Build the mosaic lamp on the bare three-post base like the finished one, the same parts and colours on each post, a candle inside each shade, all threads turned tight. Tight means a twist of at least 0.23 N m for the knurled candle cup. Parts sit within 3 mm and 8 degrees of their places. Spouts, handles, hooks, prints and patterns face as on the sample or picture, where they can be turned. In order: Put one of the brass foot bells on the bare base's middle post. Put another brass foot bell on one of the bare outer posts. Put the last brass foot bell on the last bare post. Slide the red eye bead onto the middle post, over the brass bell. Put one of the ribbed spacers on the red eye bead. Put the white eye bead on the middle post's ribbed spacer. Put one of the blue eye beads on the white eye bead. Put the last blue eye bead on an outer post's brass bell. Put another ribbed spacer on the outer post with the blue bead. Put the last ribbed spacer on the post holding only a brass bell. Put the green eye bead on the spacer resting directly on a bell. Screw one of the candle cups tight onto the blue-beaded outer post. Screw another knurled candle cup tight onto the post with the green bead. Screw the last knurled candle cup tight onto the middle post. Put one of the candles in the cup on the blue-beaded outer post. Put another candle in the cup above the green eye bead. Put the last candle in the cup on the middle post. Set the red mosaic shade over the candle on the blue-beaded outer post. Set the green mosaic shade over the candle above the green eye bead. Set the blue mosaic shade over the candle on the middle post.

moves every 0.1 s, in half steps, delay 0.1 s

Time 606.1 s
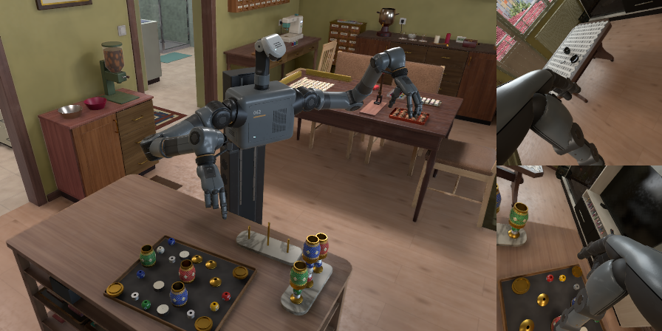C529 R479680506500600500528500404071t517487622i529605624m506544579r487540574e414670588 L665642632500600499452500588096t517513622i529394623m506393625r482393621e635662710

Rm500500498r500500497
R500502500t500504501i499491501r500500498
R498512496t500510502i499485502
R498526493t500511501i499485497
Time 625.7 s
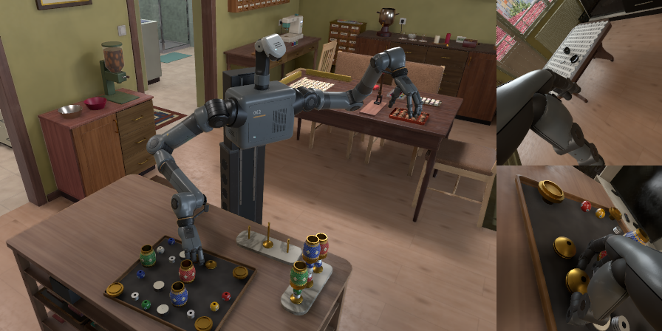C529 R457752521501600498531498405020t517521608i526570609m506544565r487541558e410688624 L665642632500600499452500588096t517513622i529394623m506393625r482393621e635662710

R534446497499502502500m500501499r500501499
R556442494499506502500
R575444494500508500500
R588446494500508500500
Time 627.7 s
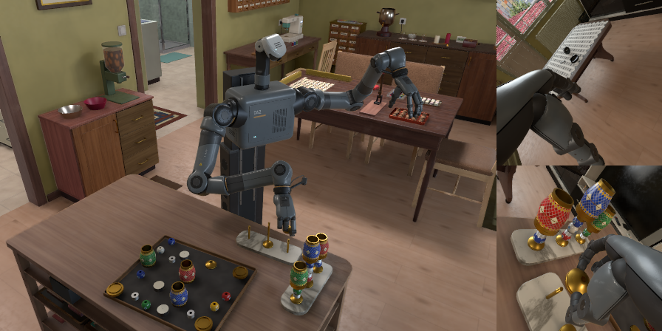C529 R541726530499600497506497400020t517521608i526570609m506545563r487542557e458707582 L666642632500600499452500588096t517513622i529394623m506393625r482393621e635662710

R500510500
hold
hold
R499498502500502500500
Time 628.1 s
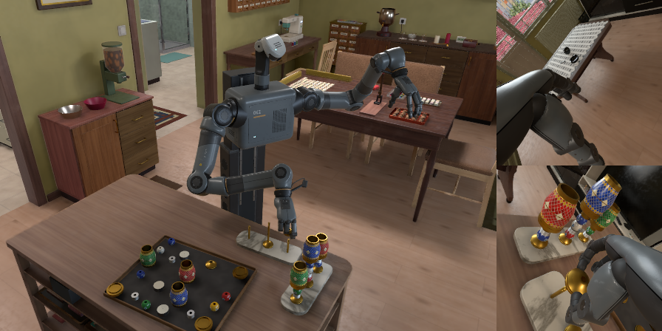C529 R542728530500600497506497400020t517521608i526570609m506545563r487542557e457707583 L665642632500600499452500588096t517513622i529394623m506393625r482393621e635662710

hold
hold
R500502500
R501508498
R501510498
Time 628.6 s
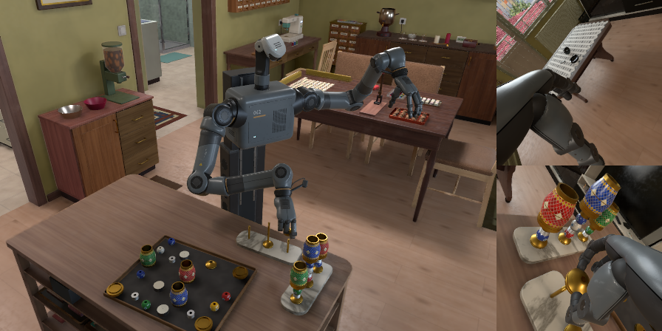C529 R541728531499600497505497400020t517521608i526570609m506545563r487542557e458707583 L665642632500600499452500588096t517513622i529394623m506393625r482393621e635662710

R500510500
R500510500
R500510500
R500510500
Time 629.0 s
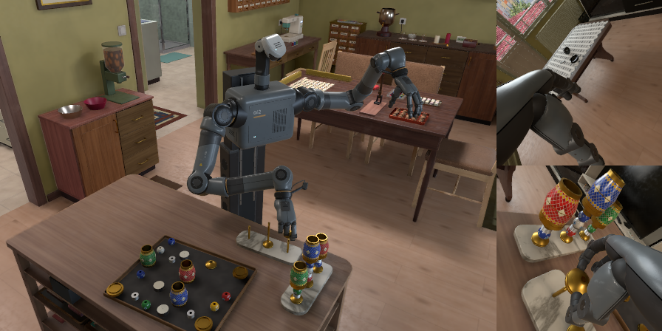C529 R542730530499600497505497400020t517521608i526570609m506545563r487542557e457708583 L666642632500600499452500588096t517513622i529394623m506393625r482393621e635662710

R500512500
R500512500
R499512502
R499510502
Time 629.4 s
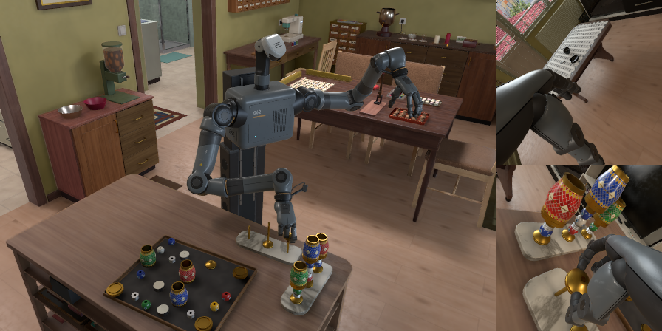C529 R542733530499600497505497400020t517521608i526570609m506545563r487542557e457708584 L666642632500600499452500588096t517513622i529394623m506393625r482393621e635662710

R500510500
R500510500
R500510500
R500510500
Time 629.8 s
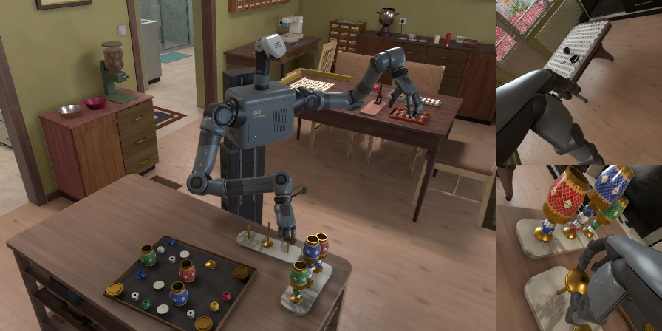C529 R542735530499600497505497400020t517521608i526570609m506545563r487542557e457708585 L665642632500600499452500588096t517513622i529394623m506393625r482393621e635662710

R500496500
hold
hold
hold
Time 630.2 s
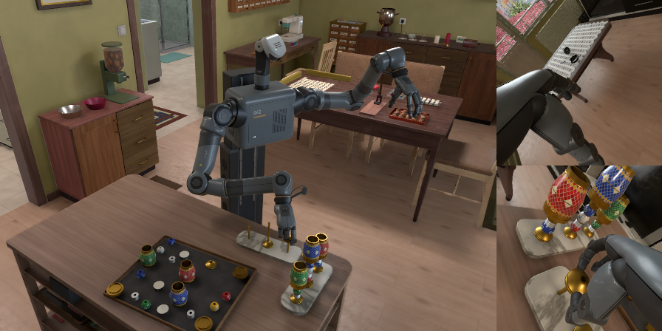C529 R542735530499600497505497400020t517521608i526570609m506545563r487542557e457709585 L666642632500600499452500588096t517513622i529394623m506393625r482393621e635662710

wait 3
R499500502
R496500502
R497500500
hold
R498502499
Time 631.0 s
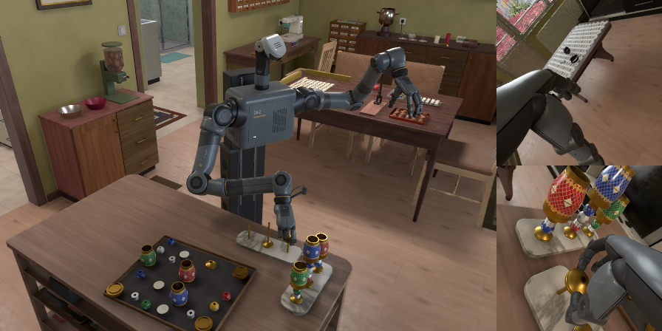C529 R542735530499600497505497400020t517521608i526570609m506545563r487542557e456709585 L666642632500600499452500588096t517513622i529394623m506393625r482393621e635662710

R501502498
hold
R502500501
R502500501
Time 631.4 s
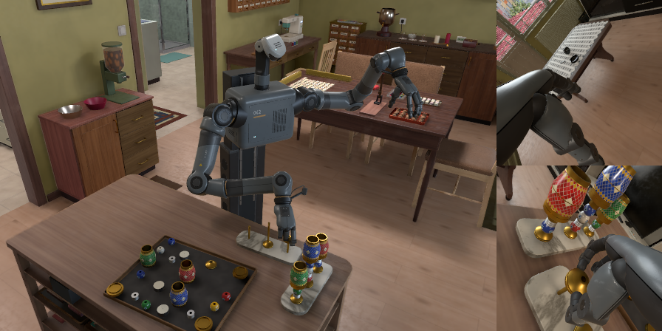C529 R542736530499600497505497400020t517521608i526570609m506545563r487542557e457709585 L666642632500600499452500588096t517513622i529394623m506393625r482393621e635662710

R500500503
R500500503
R499502502
R497502503
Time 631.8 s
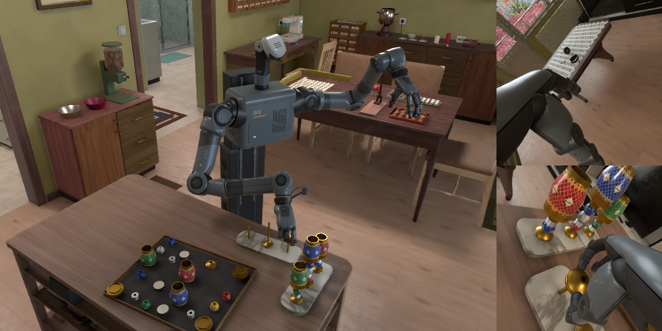C529 R542736530499600497505497400020t517521608i526570609m506545563r487542557e457709585 L665642632500600499452500588096t517513622i529394623m506393625r482393621e635662710

hold
R499502502
R498502499
R500500500
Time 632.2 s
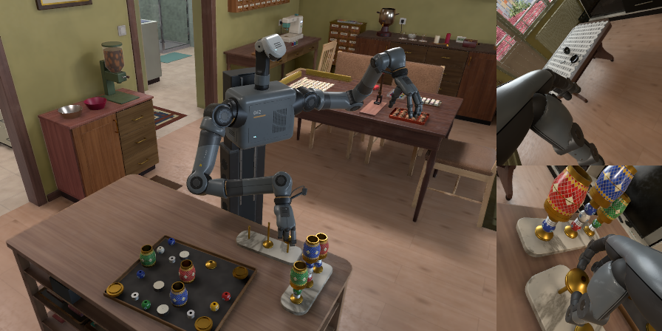C529 R542737530499600497505497400020t517522608i526571609m506545563r487542557e457709585 L666642632500600499452500588096t517513622i529394623m506393625r482393621e635662710

hold
hold
R500506500
R500514500
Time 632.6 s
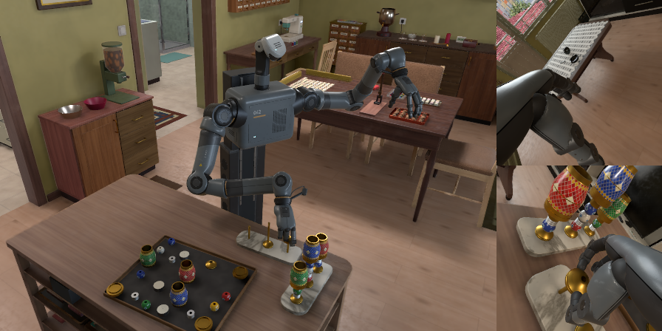C529 R542737530499600497505497400020t517522608i526571609m506545563r487542557e457709585 L666642632500600499452500588096t517513622i529394623m506393625r482393621e635662710

R500528500501500498500
R499540502
R499546502
R499542502
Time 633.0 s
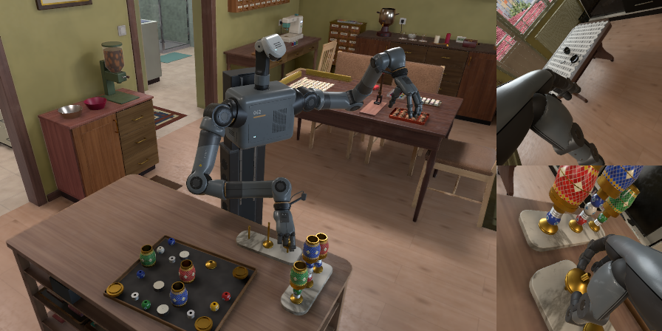C529 R542744530500600497505497400020t517522607i526571609m506545563r487542557e456710587 L666642632500600499452500588096t517513622i529394623m506393625r482393621e635662710

R499532502
R499520502
R499510502
hold
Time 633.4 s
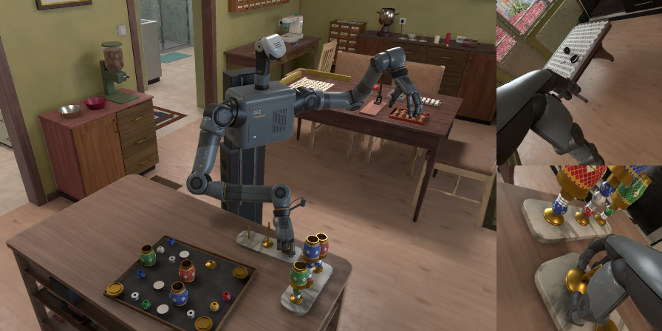C529 R542750530500600497505497400020t517522607i526571609m506545563r487542557e456711589 L666642632500600499452500588096t517513622i529394623m506393625r482393621e635662710

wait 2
R500502500t501503499i500495498
Rt500499500i500499500
Ri500501500
R499496502t500498500i500502500
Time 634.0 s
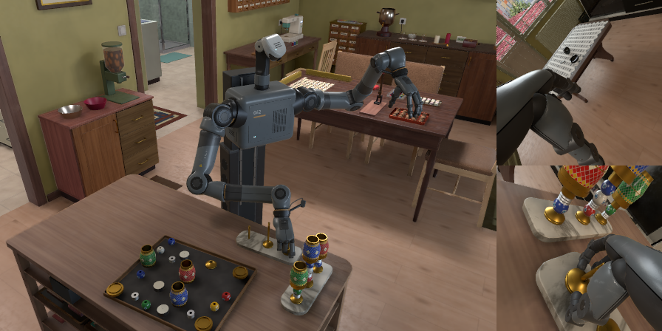C529 R542750530500600497505497400021t517521608i526571610m506545563r487542557e456711589 L666642632500600499452500588096t517513622i529394623m506393625r482393621e635662710

R499482502t500498500i500502500
R500464500t500497500i500502500
R501440498t500496500i500505499m500499504r500499504e502490481
R500422500m500498507r500499505e505486475
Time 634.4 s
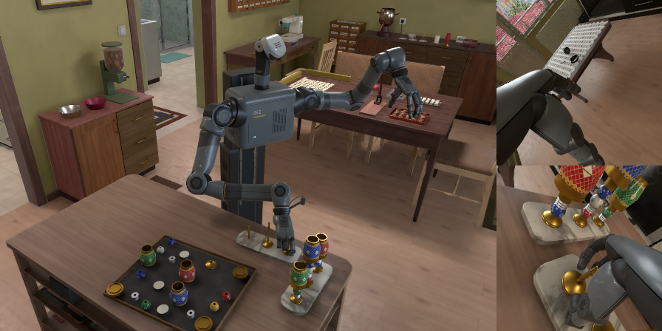C529 R542746531500600497505497400024t517519608i526574610m506545563r487542557e456711588 L665642632500600499452500588096t517513622i529394623m506393625r482393621e635662710

R493408497500496500500m500498507r500500506
R478404490502494501500t500499500m500500506r500499506
R452420479502490501500m500501505r500499505
R429442470502486501500
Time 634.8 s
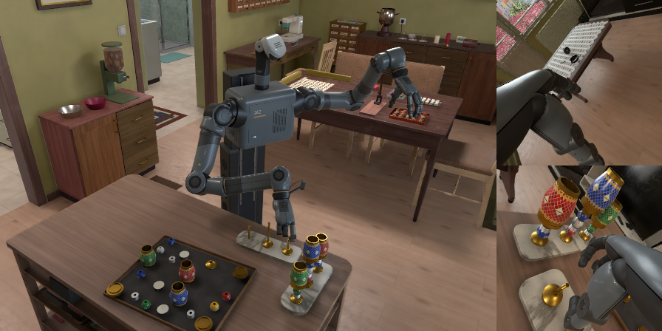C529 R539727530500600497507497400028t517516608i527578609m506543571r487541563e455707583 L666642632500600499452500588096t517513622i529394623m506393625r482393621e635662710

R411466467500484500500i500499500
R401484466500484500500e413470525
R400500468502484501500e414468536
R402508472502484501500e422470545
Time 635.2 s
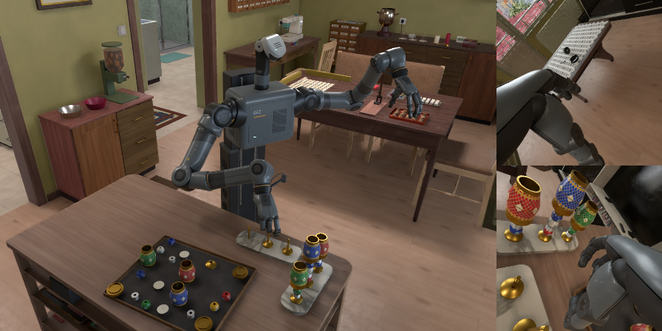C529 R521719523500600498519498402029t517515608i527578609m506544574r487540566e440702586 L665642632499600499452500588096t517513622i529394623m506393625r482393621e635662710

R399518475500486500500
R400526478500486500500
R401532482500486500500
R402536485502484501500
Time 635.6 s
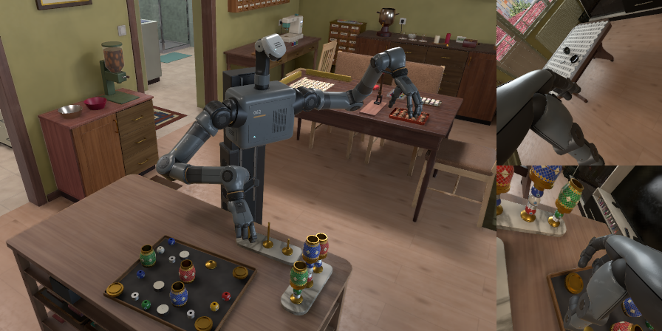C529 R500722517500600499530499405029t517515608i527577609m506544574r487540566e424696597 L666642632499600499452500588096t517513622i529394623m506393625r482393621e635662710

R406544488502484501500
R412552491500486500500
R425556493500488500500
R443556497500488500500
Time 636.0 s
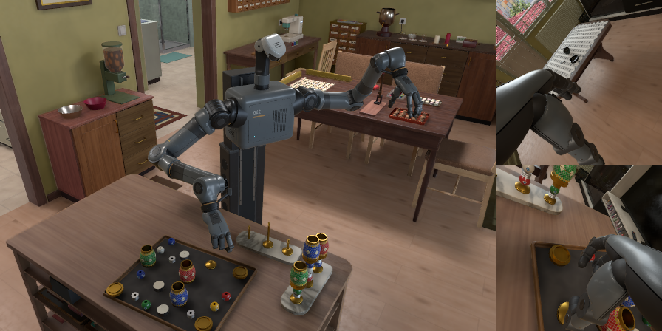C529 R479732514500600500542500409029t517515608i527577609m506544574r487540566e415690608 L665642632500600499452500588096t517513622i529394623m506393625r482393621e635662710

R464548499
R484534500
R497518500
hold
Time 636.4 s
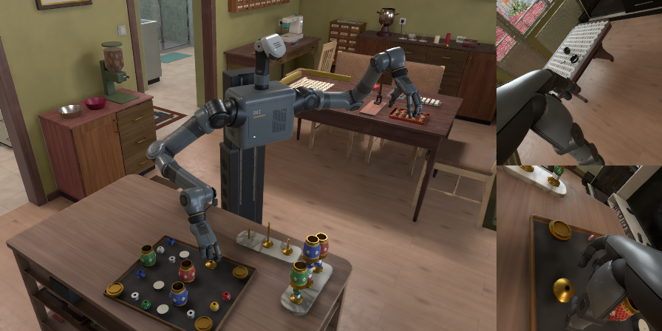C529 R471742514500600500547500412029t517515608i527577609m506544574r487540566e413690613 L665642632500600499452500588096t517513622i529394623m506393625r482393621e635662710

hold
hold
R500508500498498499500
R499518502
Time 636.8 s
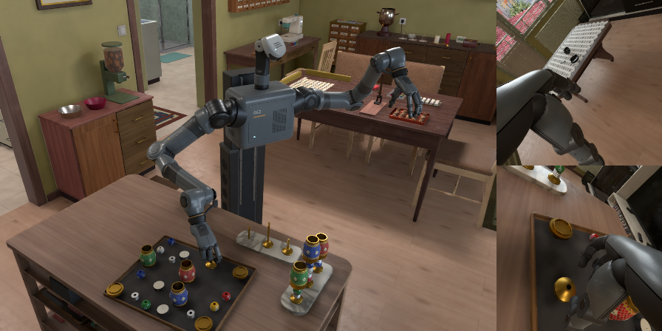C529 R471743514500600499547499412029t517515608i527577609m506544574r487540566e413690613 L665642632500600499452500588096t517513622i529394623m506393625r482393621e635662710

R499532502498500499500
R500540500
R500536500
R500524500
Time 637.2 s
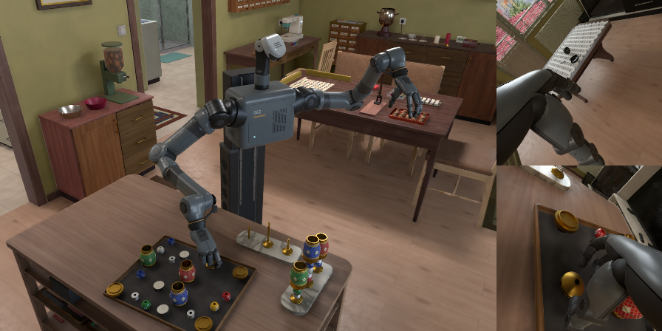C529 R470750514501600498547498412029t517515608i527577609m506544574r487540566e415692614 L665642632500600499452500588096t517513622i529394623m506393625r482393621e635662710

R500512500
hold
hold
hold
R500502500497500500500
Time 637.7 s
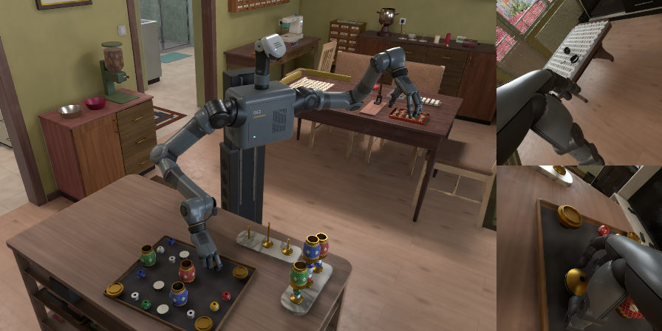C529 R470752514501600498547498412029t517515608i527577609m506544574r487540566e416694614 L665642632500600499452500588096t517513622i529394623m506393625r482393621e635662710

R500504500
R500506500
R500506500
R500500500
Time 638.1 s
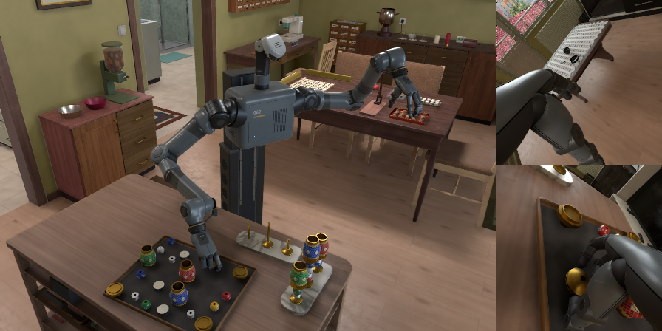C529 R470753514501600497547497412029t517515608i527577609m506544574r487540566e416694614 L665642632500600499452500588096t517513622i529394623m506393625r482393621e635662710

hold
hold
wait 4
Rt500505500i499495500
hold
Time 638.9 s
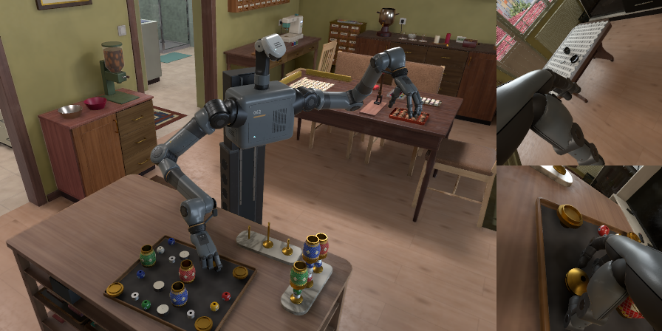C529 R470753514501600497547497412028t517516608i527576609m506544574r487540566e416694614 L665642632500600499452500588096t517513622i529394623m506393625r482393621e635662710

Ri499495500
Rt500503500i499495500
Rt501500500i500498500
Rt501503499i500496498m500500498r500500498
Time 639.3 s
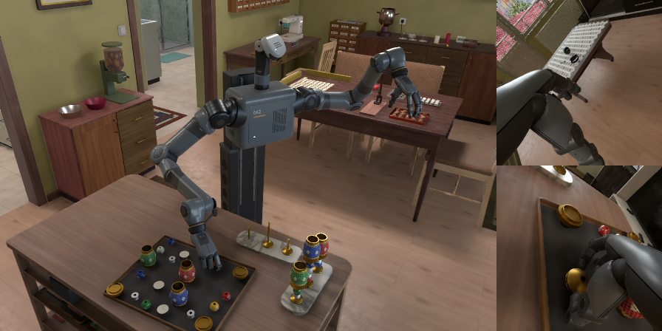C529 R470753514501600497547497412022t517519608i526572609m506544574r487540566e416694614 L665642632500600499452500588096t517513622i529394623m506393625r482393621e635662710

Rt501506498i500494497m500500497r500500497
hold
Rt500508498i499493498m500500497r500500497
Rm500500497r500500497
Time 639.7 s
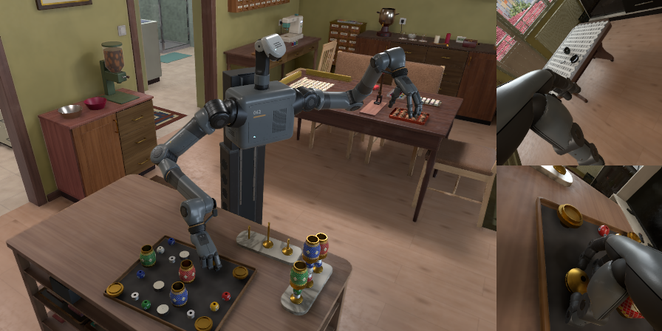C529 R470753514501600497547497412021t517520607i526571608m506544572r487540564e416694614 L665642632500600499452500588096t517513622i529394623m506393625r482393621e635662710

Rm500500497
Rt502507499i499492498m500500497r500500497
hold
Rm500500497r500501497
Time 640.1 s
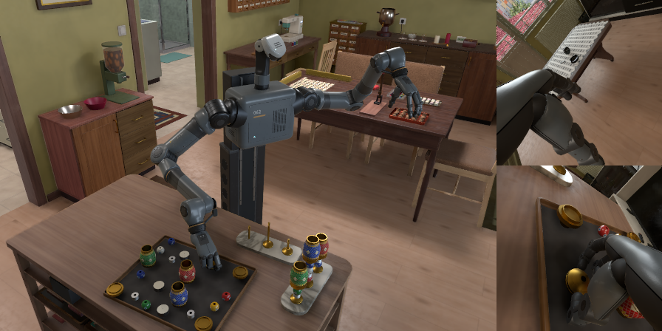C529 R470753514501600497547497412020t516521608i526571609m506544568r487540559e416694614 L665642632500600499452500588096t517513622i529394623m506393625r482393621e635662710

hold
Rm500500497r500501498
R500492500
R502476501
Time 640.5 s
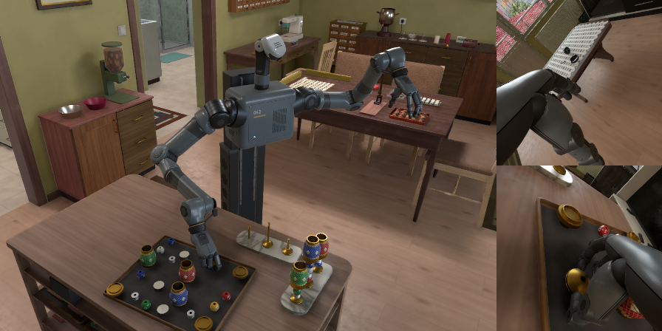C529 R470753514501600497547497412020t516521608i526570609m506544565r487541557e416694614 L665642632500600499452500588096t517513622i529394623m506393625r482393621e635662710

R512466507500494500500m500501499r500501499
R525466517500484500500
R532470524500474500500
R537470527500468500500
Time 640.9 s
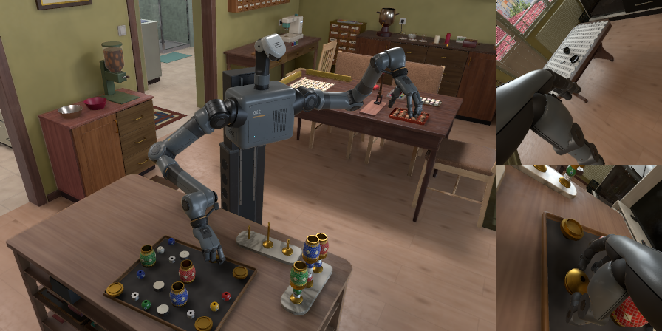C529 R475745517501600497557497418020t516521608i526570609m506545563r486542556e413689613 L665642632500600499452500588096t517513622i529394623m506393625r482393621e635662710

R537472530501466498500t502509497i499492497
R537474530501466498500
R539474532500466500500
R538474533500466500500
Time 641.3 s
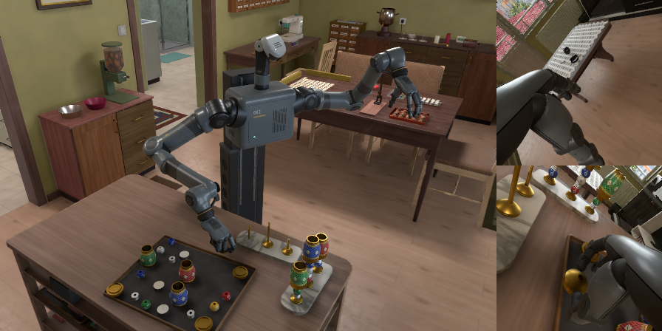C529 R484739524501600498576497435020t516522608i526570609m506545563r486542556e409682610 L665642632500600499452500588096t517513622i529394623m506393625r482393621e635662710

R538474533501466498500
R538476533501466498500
R536478535501466498500
R535478536502466501500
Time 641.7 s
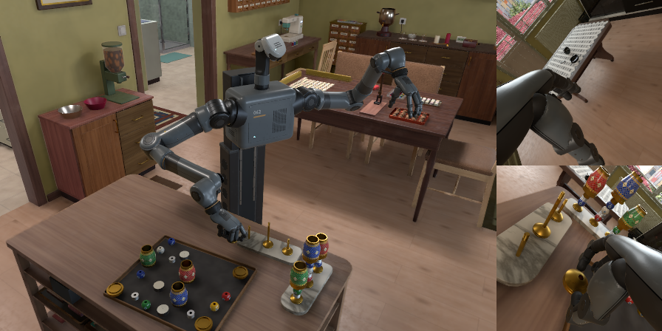C529 R492734532502600498590497457020t516522608i526570609m506545563r486542556e408677606 L665642632500600499452500588096t517513622i529394623m506393625r482393621e635662710

R535476536500466500500
R534478538501466498500
R534480541501466498500
R532480539502466501500
